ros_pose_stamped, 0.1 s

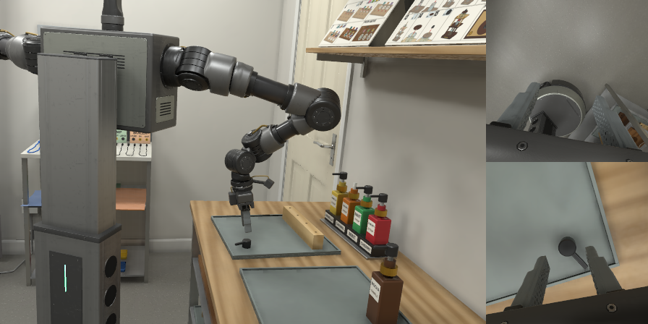R 157 -418 82, 7 -16 -98, -91 -42 0, 47. L 427 484 234, 0 0 -100, 70 -72 0, 68. Base. Camera -1164 -763 598, 94 26 -22, 29 -96 7
right_pose: {position: {x: 0.1570, y: -0.4182, z: 0.0817}, orientation: {x: 0.840, y: -0.536, z: 0.073, w: 0.048}}
right_gripper: {position: 0.0467}
left_pose: {position: {x: 0.4271, y: 0.4836, z: 0.2340}, orientation: {x: 0.926, y: 0.377, z: 0.002, w: 0.001}}
left_gripper: {position: 0.0675}
base: {forward: 0.0000, left: 0.0000, turn_left: 0.000}

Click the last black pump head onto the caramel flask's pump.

right_pose: {position: {x: 0.1585, y: -0.4202, z: 0.0642}, orientation: {x: 0.839, y: -0.537, z: 0.073, w: 0.048}}
left_pose: {position: {x: 0.4269, y: 0.4834, z: 0.2343}, orientation: {x: 0.926, y: 0.377, z: 0.002, w: 0.000}}
base: {forward: 0.0000, left: -0.0001, turn_left: 0.000}
